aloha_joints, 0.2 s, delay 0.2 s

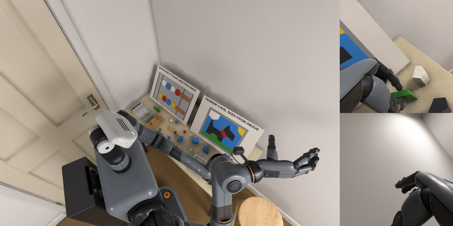R joints 33 24 -10 137 -14 -83 105, 560 -206 674, 89 44 -13, 46 -86 23, 96, tips 17 -13 122, 29 106 123, 6 107 125, -18 107 121. L joints 24 7 -57 72 -13 -72 84, 546 -16 39, 0 -1 -100, -95 -30 1, 5, tips 17 -31 123, 25 -62 125, 6 -44 75, -13 -40 67. Torso joints 759. Base. Camera 157 -317 1249, 17 56 -81, 91 -40 -9
[0.426, 0.116, -1.001, 1.265, -0.225, -1.265, 1.470, 0.05, 0.017, -0.031, 0.123, 0.025, -0.062, 0.125, 0.006, -0.044, 0.075, -0.013, -0.040, 0.067, 0.580, 0.422, -0.172, 2.396, -0.244, -1.453, 1.835, 1.00, 0.017, -0.013, 0.122, 0.029, 0.106, 0.123, 0.006, 0.107, 0.125, -0.018, 0.107, 0.121, 0.759, 0.000, 0.000, 0.000]

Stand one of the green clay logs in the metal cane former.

[0.426, 0.116, -1.001, 1.265, -0.225, -1.265, 1.470, 0.00, 0.017, -0.036, 0.123, 0.025, -0.056, 0.125, 0.006, -0.044, 0.075, -0.013, -0.040, 0.067, 0.580, 0.422, -0.172, 2.397, -0.244, -1.453, 1.835, 1.00, 0.017, -0.013, 0.122, 0.029, 0.106, 0.124, 0.006, 0.107, 0.125, -0.018, 0.107, 0.121, 0.759, 0.000, 0.000, 0.000]
